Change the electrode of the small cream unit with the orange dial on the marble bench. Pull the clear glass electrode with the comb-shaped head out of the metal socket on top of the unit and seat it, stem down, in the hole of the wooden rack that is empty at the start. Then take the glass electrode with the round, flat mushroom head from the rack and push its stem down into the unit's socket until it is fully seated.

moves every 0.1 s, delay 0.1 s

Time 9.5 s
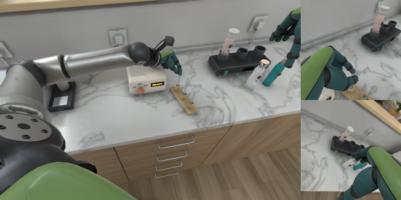C552 R588563342500600500519501598096t515488623i521606624m504606625r487607622l472604602e613556250 L531613379564575486479501402000t517464625i517445625m506455563r490457556l478459551e412580336

L500500500
hold
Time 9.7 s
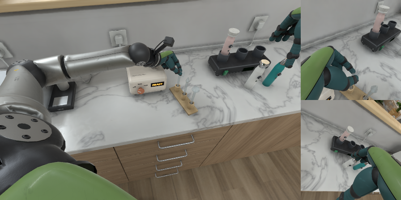C552 R588563342500600500519501598096t515488623i521606624m504606625r487607622l472604602e613556250 L531613379565575487479501402000t517464625i517445625m506455563r490457556l478459551e412580336

hold
hold
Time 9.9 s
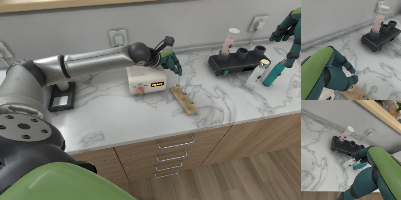C552 R588563342500600500519501598096t515488623i521606624m504606625r487607622l472604602e613556250 L531613379564575487479501402000t516464624i516445625m506455563r490457556l478459551e412580336

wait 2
Lt500493497i500506498
Lt500497499i500502499
Lt500501500i500499500
Lt500501500i500499500
Lt500502500i500498500
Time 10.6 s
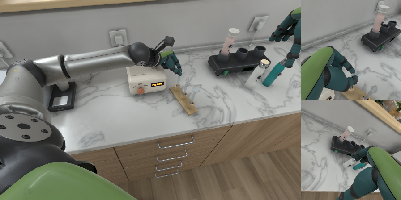C552 R588563342500600500519501598096t515488623i521606624m504606625r487607622l472604602e613556250 L531613379564575487479501402001t516465625i516443625m506455563r490457556l478459551e412580336

Lt500502500i500498500
Lt500504500i500495500m500500501r500501501l500500501
Li499495500m500501505r500502504l500501503
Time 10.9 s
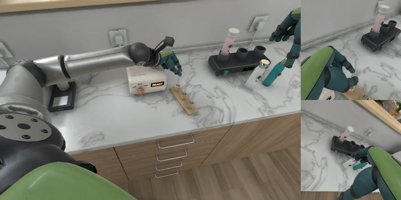C552 R588563342500600500519501598096t515488623i521606624m504606625r487607622l472604602e613556250 L531613379564575486479501402003t516467625i516442625m506455563r490457556l478459551e412580336

Lt499502500m500501504l501503504
Lm500501507r500502506l501502505
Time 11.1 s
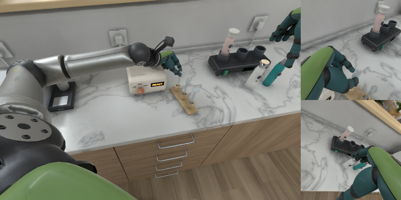C552 R588563342500600500519501598096t515488623i521606624m504606625r487607622l472604602e613556250 L531613379564575487479501402007t516469625i516438625m506456565r490458558l478459553e412580336

Lt499502500i499498500r500500504l501501503
L500498500i500497500r500500504
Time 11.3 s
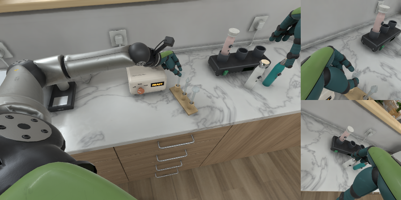C552 R588563342500600500519501598096t515488623i521606624m504606625r487607622l472604602e613556250 L531613379564575486479501402008t515469625i515437625m507457569r490459561l479461556e412580336

L499496500t500502500i500498500m500499503r500499503l500500502
L498491501i500499500m500500502r500500502
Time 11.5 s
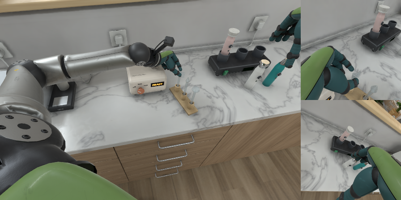C552 R588563342500600500519501598096t515488623i521606624m504606625r487607622l472604602e613556250 L531613379564575486479501402009t515470625i515436625m507457571r490459563l479461556e412580336

L498485500t500502500i499498500m500500502r500500502
L499480495500497499500t500503500i500497500m500500502l501500502
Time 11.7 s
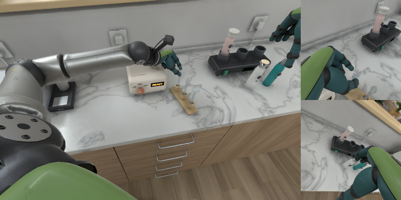C552 R588563342500600500519501598096t515488623i521606624m504606625r487607622l472604602e613556250 L530610379564575487479501402011t515471624i515435625m507456572r490459565l478461558e412579336

L501478488500493498500t500503500i500497500r500501501
L502485480500488498500
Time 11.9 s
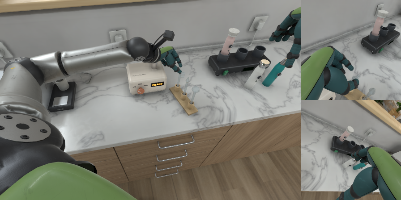C552 R588563342500600500519501598096t515488623i521606624m504606625r487607622l472604602e613556250 L530605377566575489482501402014t515473625i515433625m507456574r490459566l479461559e411578336

L502495474500484498500
L502499472500483497500
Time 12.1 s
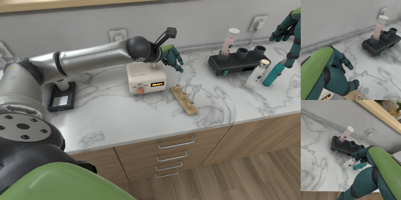C552 R588563342500600500519501598096t515488623i521606624m504606625r487607622l472604602e613556250 L531603373567574496492501400015t515474625i515432625m507456574r490460566l479461560e413581336

L502501472500483496500
L501501472500483496500
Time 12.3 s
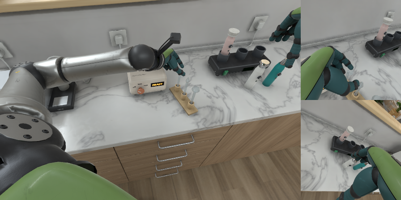C552 R588563342500600499519501598096t515488623i521606624m504606625r487607622l472604602e613556250 L531602367570572505505501400016t515474625i515432625m507456574r490460566l479461560e415586335

L501502472500483497500e524525499
L502503471500482497500e530528499
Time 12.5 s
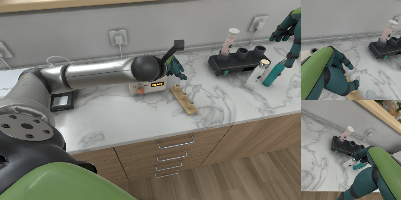C552 R588563342500600499519501598096t515488623i521606624m504606625r487607622l472604602e613556250 L531602362571569514518501402016t515474625i515432625m507456574r490460566l479461560e420591335

L503503472501482497500
L504508473501483497500
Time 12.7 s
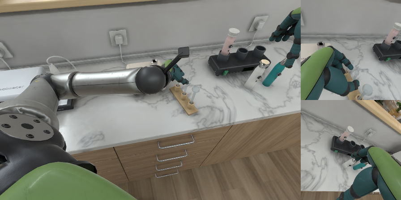C552 R588563342500600499519501598096t515488623i521606624m504606625r487607622l472604602e613556250 L531603356570567524531501405016t515474625i515432625m507456574r490460566l479461560e427597334

L506514476500484497500
L509522484500488498500
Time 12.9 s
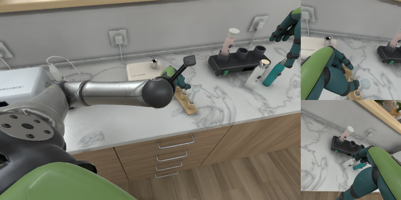C552 R588563342500600499519501598096t515488623i521606624m504606625r487607622l472604602e613556250 L532604352569566531540501408016t515474625i515432625m507456574r490460566l479461560e431601333

L511528494500493499500e515516491
L508524500
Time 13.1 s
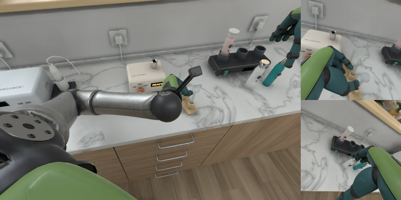C552 R588563342500600499519501598096t515488623i521606624m504606625r487607622l472604602e613556250 L533608348567564537549500413016t515474625i515432625m507456574r490460566l479461560e438607331

L505516502
L503508501
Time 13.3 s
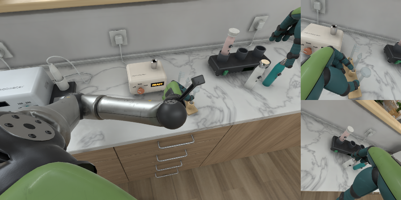C552 R588563342500600499519501598096t515488623i521606624m504606625r487607622l472604602e613556250 L535614348566564539551499414016t515474625i515432625m507456574r490460566l479461560e439609329

L501503500
hold
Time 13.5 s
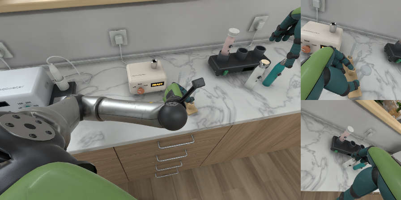C552 R588563342500600500519501598096t515488623i521606624m504606625r487607622l472604602e613556250 L536615349566564539551499414016t515474625i515432625m507456574r490460566l479461560e439609329

hold
L503501502t500497500i500502500
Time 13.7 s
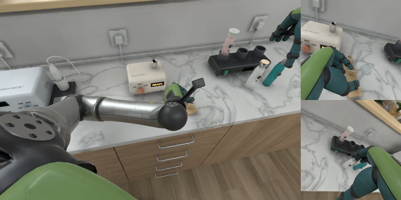C552 R588563342500600500519501598096t515488623i521606624m504606625r487607622l472604602e613556250 L536616349566564539551499414016t515474625i515432625m507456574r490460566l479461560e439609329

L507503504t500496500i500504500
L512505507t500499500i500502500
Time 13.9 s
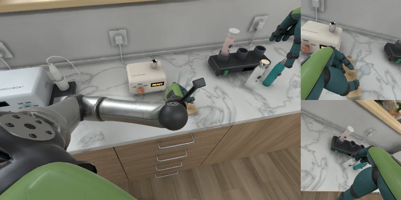C552 R588563342500600500519501598096t515488623i521606624m504606625r487607622l472604602e613556250 L537616349566564539551499414013t515472625i515433625m507456574r490460566l479461560e440610329

L514506508t500495499i500504499m500500499r500500499l500500499
L512505507t500498500i500502500m499500500r500500501l500499500
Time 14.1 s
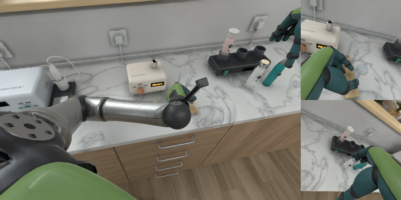C552 R588563342500600499519501598096t515488623i521606624m504606625r487607622l472604602e613556250 L540618351566564539551499414011t515471624i515435625m507456574r490460566l479461559e442610329

L508503505t500496500i500504500r500500501l500499500
L504502503t500497500m500500501r500500501l500500501
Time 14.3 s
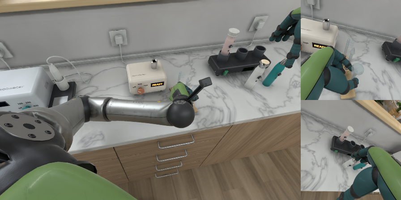C552 R588563342500600500519501598096t515488623i521606624m504606625r487607622l472604602e613556250 L542618352566564539551499414008t515469624i516436625m506456574r490460566l479461559e444611329

Lt500496500i500504500
Lt500496500i500504500
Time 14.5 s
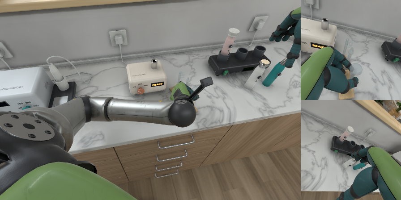C552 R588563342500600500519501598096t515488623i521606624m504606625r487607622l472604602e613556250 L543619353566564539551499414005t515467624i516439625m506456574r490460567l479461560e444611329

Lt500496500i500504500
Lt500496500i501504500
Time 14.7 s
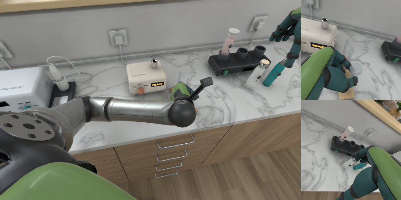C552 R588563342500600500519501598096t515488623i521606624m504606625r487607622l472604602e613556250 L543619353566564539551499414001t515465624i516441625m506456574r490460567l479461560e444611329

Lt500496500i501505500
Lt500497499i500503499m500500499r500500499l500500499
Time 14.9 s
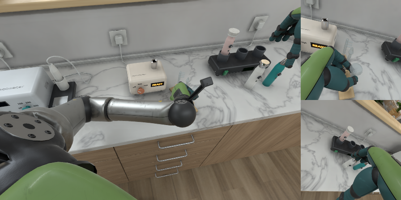C552 R588563342500600500519501598096t515488623i521606624m504606625r487607622l472604602e613556250 L543619353566564539551499414000t515464625i516442626m506456574r490460567l479461560e444611329

Lt501493497i501507497m500500497r500500497l500500498
Lt501492497i501508497l501500497
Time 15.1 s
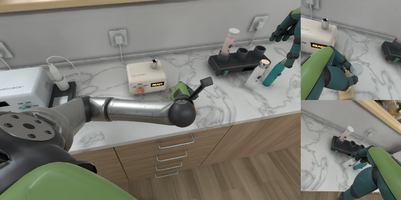C552 R588563342500600500519501598096t515488623i521606624m504606625r487607622l472604602e613556250 L543619353566564539551499414000t515464624i516442625m507456573r490460566l478461559e444611329

Lt501491497i502509497m500500497r500500497
Lm500500497r500500497l501499497
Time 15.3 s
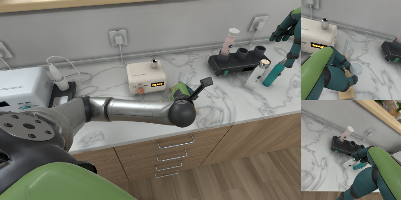C552 R588563342500600500519501598096t515488623i521606624m504606625r487607622l472604602e613556250 L543619353566564539551499414000t515463624i516443625m507456572r490460564l479461557e444611329

L500497500m500500497r500500497
L500493500m500500497r500500497l501500498e502496504
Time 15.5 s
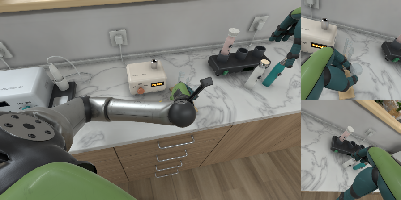C552 R588563342500600500519501598096t515488623i521606624m504606625r487607622l472604602e613556250 L543618353566564539551499414000t515463624i517443625m507456570r490460562l479460556e444611329

L500488500m500500497r500500497l500500498e504495506
L500484500e505495505
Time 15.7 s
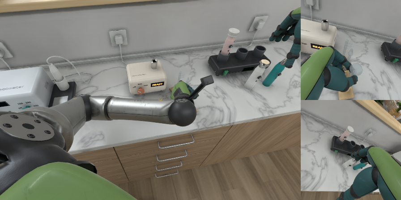C552 R588563342500600500519501598096t515488623i521606624m504606625r487607622l472604602e613556250 L543617353566564539551499414000t515463624i517443625m507456568r490460561l479460555e444610329

L500479500m500500497r500499497l500500498e507495506
L500475500e509494507
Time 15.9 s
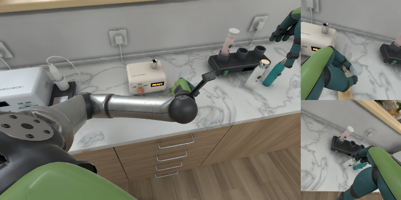C552 R588563342500600500519501598096t515488623i521606624m504606625r487607622l472604602e613556250 L543613353566564539551499414000t515463624i517443625m507456567r490460559l479460554e445609330

L501467500m500500497l500499498e513491509
L500462501e515489511
